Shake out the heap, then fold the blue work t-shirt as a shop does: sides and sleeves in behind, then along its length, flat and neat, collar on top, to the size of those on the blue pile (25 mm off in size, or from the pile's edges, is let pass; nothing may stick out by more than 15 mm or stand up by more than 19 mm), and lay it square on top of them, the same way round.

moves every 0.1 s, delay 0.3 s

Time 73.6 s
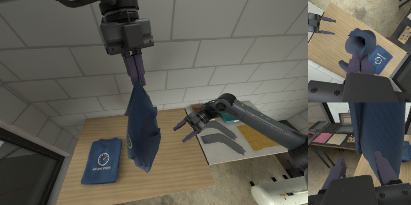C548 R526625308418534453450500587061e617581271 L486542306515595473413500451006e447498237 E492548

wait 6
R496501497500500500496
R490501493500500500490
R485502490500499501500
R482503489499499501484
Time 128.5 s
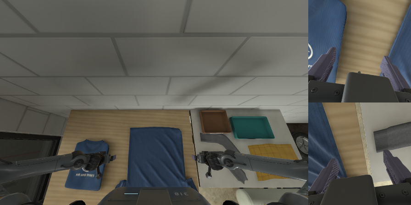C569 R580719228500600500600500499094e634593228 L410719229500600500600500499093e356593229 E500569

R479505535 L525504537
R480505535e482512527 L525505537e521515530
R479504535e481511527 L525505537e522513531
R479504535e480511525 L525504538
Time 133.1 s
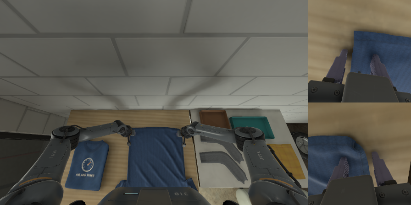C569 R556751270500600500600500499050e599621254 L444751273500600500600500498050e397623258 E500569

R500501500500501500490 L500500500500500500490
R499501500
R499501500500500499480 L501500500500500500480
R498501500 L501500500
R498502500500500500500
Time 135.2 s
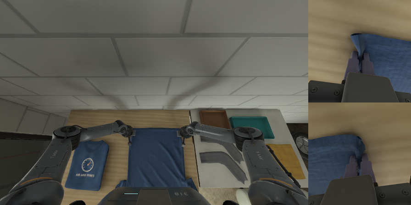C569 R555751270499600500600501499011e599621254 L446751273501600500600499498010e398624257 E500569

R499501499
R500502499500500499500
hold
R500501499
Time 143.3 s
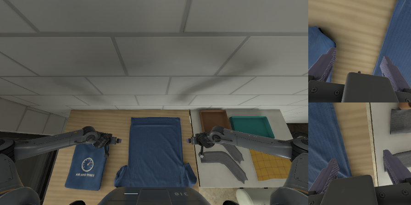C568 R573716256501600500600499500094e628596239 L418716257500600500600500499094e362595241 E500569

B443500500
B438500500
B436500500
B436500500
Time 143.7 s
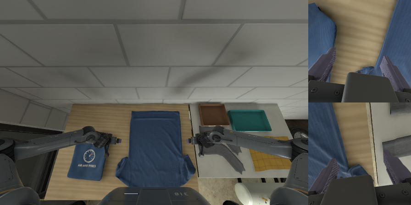C569 R573716256501600500600499500094e628596237 L418716257500600500600500499094e362595239 E500569

B437500500
B440500500
B446500500
B453500500
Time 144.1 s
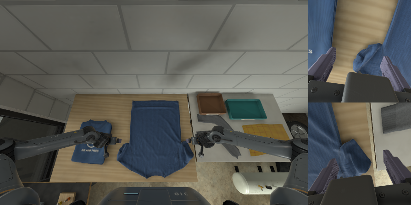C569 R573716255501600500600499500094e628596237 L418716257500600500600500499094e362595239 E500569

B462500500
B472500500
B482500500
hold
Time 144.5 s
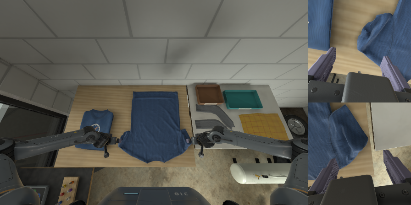C569 R573716255501600500600499500094e628596239 L418716257500600500600500499094e362595240 E500569

hold
hold
hold
hold
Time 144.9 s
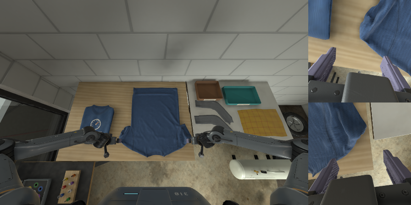C569 R573716255501600500600499500094e628596240 L418716256500600500600500499094e362595242 E500569

hold
R500502501500504500496 L500502501500501500496
R501504502500508500489 L501504502500501500489
R501506504500512500500 L502507504500502500500
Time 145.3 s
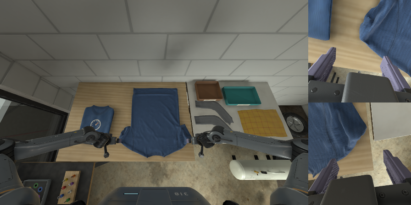C569 R573716255501600500600499500094e628596240 L418716257500600500600500499094e362595242 E500569

R502508505500515500487 L502509505500503500488
R501510505500516500500 L502511504500503500500
R501512504500517500493 L501512504500502500493
R501513503500517501500 L501513504500502500500
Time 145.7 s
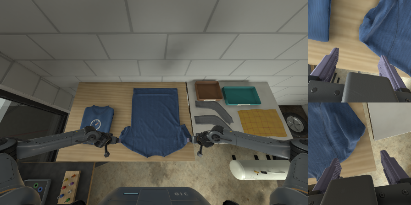C569 R573718257501600500599499485077e627598240 L418718258500600500600500497077e364597244 E500569

R501514504500516501493 L502514505500503500493
R501515504500516500500 L502515503500503500500
R500517503500516500493e493509503 L501516503500502500493
R501517503500516500500 L501517503500502500500
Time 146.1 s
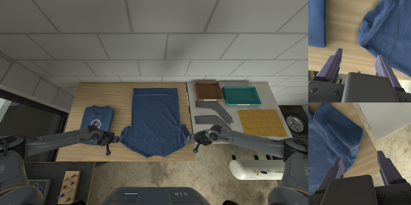C569 R574724258500600500592500460063e625602240 L419724260500600500600500493063e367601246 E500569

R501517503500516500493 L501517504500503500493
R500518503500516500500 L501518502500503500500
R500519502500516500497 L501518502500503500500
R500520503501513500500 L501519503e511510507
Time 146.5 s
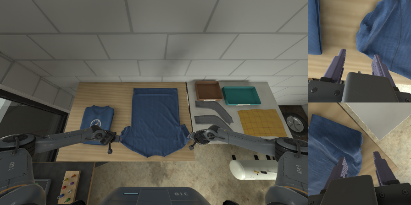C569 R574731260500600500579500439049e622607241 L419732261500600500599500489049e371605248 E500569

R500521503501509500500e491517494 L501520502
R500521502500505500500e491518491 L501520502
R500520500500502500500e490517491 L501519501500501500497
R500516501500501500500e492513493 L500516502
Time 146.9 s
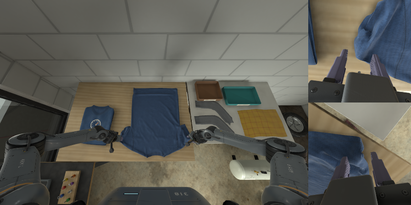C569 R574740261500600500564500423046e618613239 L420740262500600500599500486048e375610250 E500569

R501512501500501500500e494509495 L500511501
R500507501 L500506500
hold
hold
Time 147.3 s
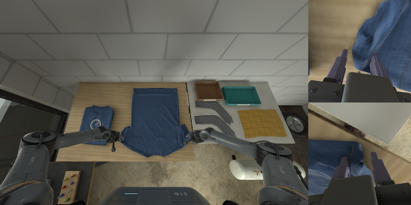C569 R574748262500600500561500421046e614619236 L420748263500600500599500485045e380615251 E500569

hold
hold
hold
hold
hold
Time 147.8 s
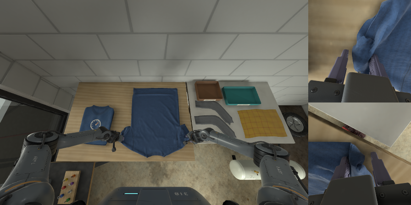C569 R574749262500600500561500421046e614620236 L420749263500600500599500485045e380615251 E500569

L500500501
hold
L501500501
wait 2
R500500501500500500485 L501500500500499500485
R499500502500500500470e500502496 L502500500500500500470
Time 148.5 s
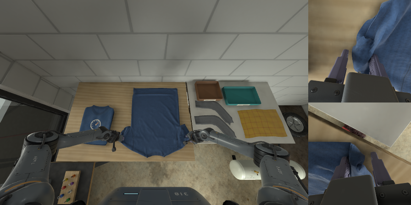C569 R574749262500600500561500421046e614620236 L420749263500600500599500485045e380615251 E500569

hold
R499500500500500500460 L502500500500500500460
R499500502500500500460 L502500499500500500460
R498500502 L502500500500500500490
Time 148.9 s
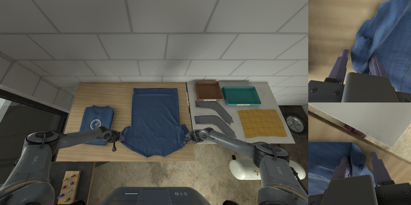C569 R574749262500600500561500421040e614620235 L421749263500600500599500485045e380615251 E500569

R498500502 L502500500500500500491
L502500500500500500495
R499500501
hold
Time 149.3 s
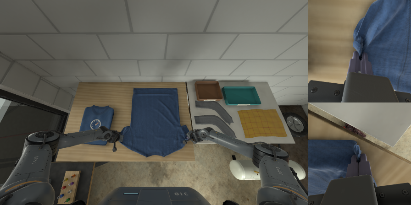C569 R573749263500600500561500421005e613620236 L421749263500600500599500485004e381615251 E500569

hold
hold
hold
hold
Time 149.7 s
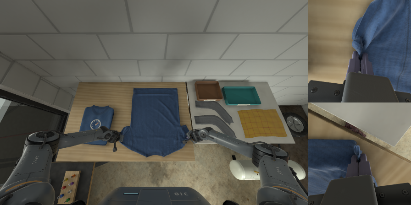C569 R573749263500600500561500421005e613620236 L422749263500600500599500485003e381615251 E500569

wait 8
R502494499498500498500e501500498 L499495499501500503500
R504487498496500496500e503500496 L498488498501501506500
R505483497493500495500e501500497 L498484498501502509500
R506481496491500494500e497502500 L497482498502502511500
R506483497490501492500e492506503 L497482498502503512500
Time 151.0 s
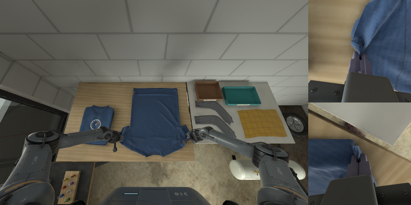C569 R574746263503600497561496421005e614620235 L421746263496600501599504484003e380614251 E500569

R506486496489502492500e487510506 L497483499502503513500
R505487496489502492500 L497484500503503514500
R506488497489502491500 L498486499503503514500
R506490499489502491500e476514510 L498488499502503514500
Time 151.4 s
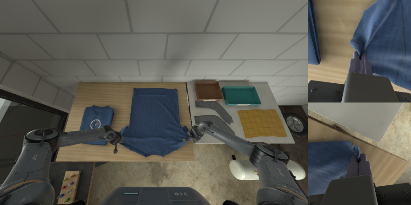C569 R576739261513598482558478422005e611623236 L420738262479598505596522481003e382614254 E500569

R505492499489502492500e473519502 L498489501503503513500
R504497496491501494500e478515502 L499492501502503510500
R502500497495500496500e485508505 L499496499501502507500
R502500500498500498500 L500498500
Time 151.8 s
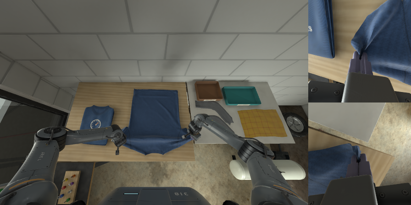C569 R579734261523591466552459425005e602628240 L420732262460591511588541478003e389618256 E500569

R501500500499500499500 L500499500500500502500
hold
hold
hold
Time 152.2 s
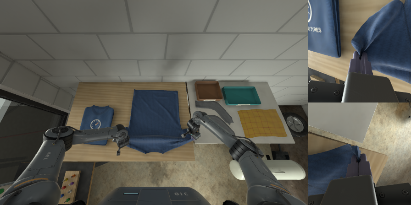C569 R579734260526589462550453427005e598630241 L420731262455588512585547477003e392621256 E500569

hold
hold
R500500500
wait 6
R500502500502500502500 L499505500500500497500
R500503499505499503500 L499509500499500494500
R500507498508498505500 L498512499497500491500
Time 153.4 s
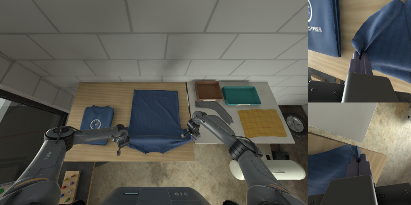C569 R579734260526588462550453427005e598630241 L420731262455588512585547477003e392621256 E500569

R500510499510498507500 L498515499497500488500
R500511498511498508500 L498516499497500487500
R500512498511498508500 L499516499497501487500
R501513499510497508500 L499515500497501487500
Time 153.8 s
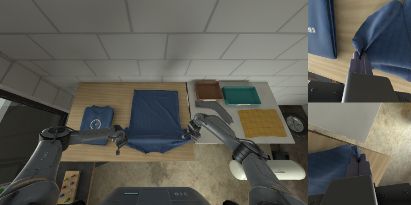C569 R579736260522593470554463425005e605629234 L419735262464593510589537476003e386617255 E500569

R501513499510496509500 L498515499497500487500e489493496
R501514498511496509500 L498514499497500487500e491495496
R501514498510496508500 L499513498497500487500e493497494
R501511498508497506500 L499510498498500490500
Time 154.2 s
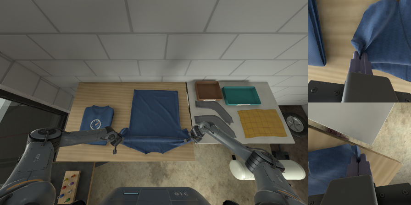C569 R579742259511598485560481422005e613625226 L418742262482598505595519474003e381614254 E500569

R501507499505498504500 L498506499499500494500
R501503500503498502500 L500503499499500497500
R501501500
R500501500500500500500 L500500501
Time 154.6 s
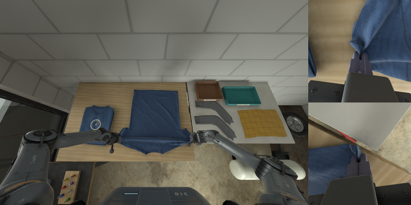C569 R579747258502600498565498424005e617623221 L418748261498600501596502473003e379613251 E500569

R500500500
hold
hold
hold
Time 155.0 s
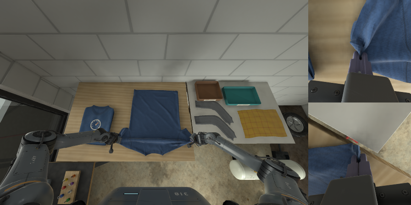C569 R580748258500600500566500425005e617623220 L418748261500600501596500473003e379613251 E500569

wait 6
R501499499500500500535 L499499500500500500537
R502497498 L498497500
R502496498 L498496500
R501496498 L498496500
R502495499 L497495499
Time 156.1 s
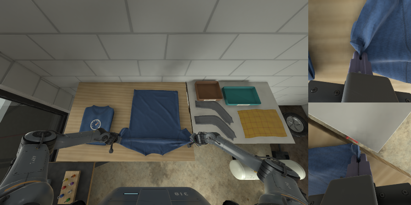C569 R580747258500600500566500425005e618622220 L417748261500600501596501473003e378613251 E500569

R502492499 L498492499
R501479499 L499479500
R500467499500499500500 L500467500
R497470498500493500500 L503470499500497500500
